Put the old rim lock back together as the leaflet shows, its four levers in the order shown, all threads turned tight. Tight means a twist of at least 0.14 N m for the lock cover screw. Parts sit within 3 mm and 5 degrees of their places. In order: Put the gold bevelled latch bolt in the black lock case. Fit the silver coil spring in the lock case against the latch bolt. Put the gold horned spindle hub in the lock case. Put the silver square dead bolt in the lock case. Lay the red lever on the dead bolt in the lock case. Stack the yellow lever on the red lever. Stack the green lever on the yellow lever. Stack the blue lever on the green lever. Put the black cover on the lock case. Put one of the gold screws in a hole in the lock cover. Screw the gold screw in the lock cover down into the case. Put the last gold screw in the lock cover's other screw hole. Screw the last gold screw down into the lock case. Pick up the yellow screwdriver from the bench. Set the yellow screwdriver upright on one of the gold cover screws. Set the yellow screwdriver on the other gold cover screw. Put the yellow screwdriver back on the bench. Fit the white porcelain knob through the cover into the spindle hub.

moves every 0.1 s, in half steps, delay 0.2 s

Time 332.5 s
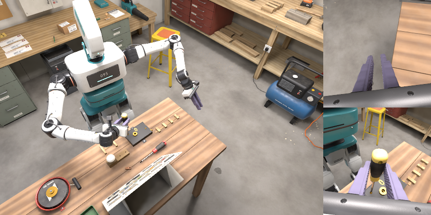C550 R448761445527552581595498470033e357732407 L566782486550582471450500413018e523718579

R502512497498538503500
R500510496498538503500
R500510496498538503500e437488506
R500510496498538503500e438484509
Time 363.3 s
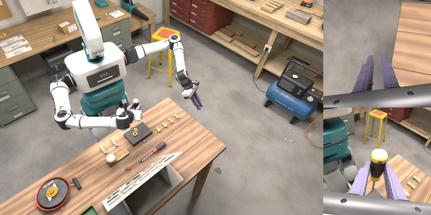C550 R469748460512552585599500486032e389721417 L566783486550582471450500413018e523718579

R515526494
hold
hold
hold
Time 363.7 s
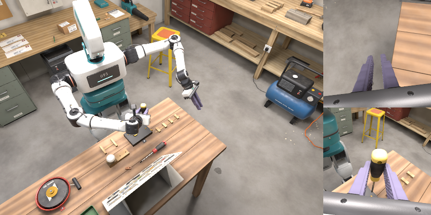C550 R476754458513552585599500485032e394723420 L566783485550582471450500413018e523718579

R500512496
R499524493
R498526495
R499522497
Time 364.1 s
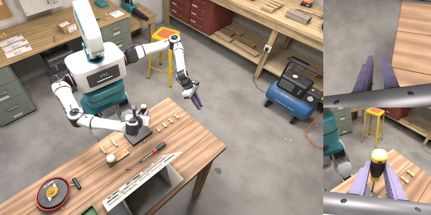C550 R476757457513552585599500485032e394725420 L566783486550582471450500413018e523718579

R500520500
R500518500
R500512500
hold
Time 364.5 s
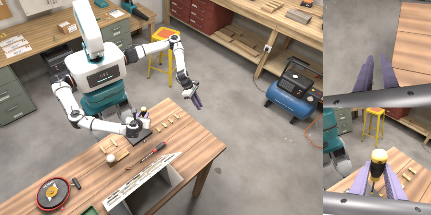C550 R475761457513552585599500485032e394727420 L566783486550582471450500413018e523718579

hold
R503508499499516502500
R503508499499530502500
R499508497498536499500
